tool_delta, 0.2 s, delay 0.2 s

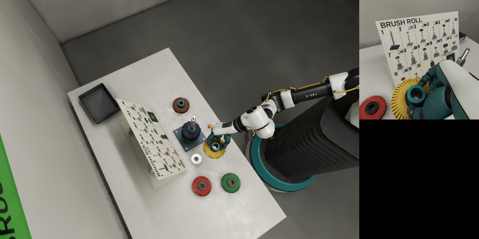R 180 911 235, -16 87 -48, -95 0 31, 23, tips 15 20 124, 14 72 125, 7 45 63, -10 43 56, -22 41 51. Base. Camera 1145, 2 93 37, 100 -2 0

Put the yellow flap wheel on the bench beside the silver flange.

R457467587504500492485t502519496i503482495m500500500r500500500l500500500 B500500500
